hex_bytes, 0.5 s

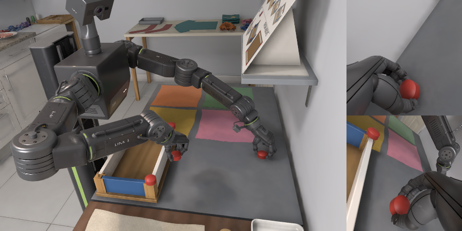R -33 592 715, 0 100 0, 67 0 74, 28, tips 12 17 104, 20 57 105, 5 58 105, -8 36 47, -18 35 43. L 296 700 822, 0 100 0, -85 0 52, 29, tips 13 -16 104, 20 -58 105, 5 -57 105, -8 -33 51, -18 -33 45. Base. Camera 713, -4 52 85, 100 7 0

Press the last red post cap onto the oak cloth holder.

800800800800800800D608008008008008008008008008008008008008008008007E299E59E7FC7F88EFD3A8027E67F080280E7FD8008008008017FB7EF7FB7F27EC800800800
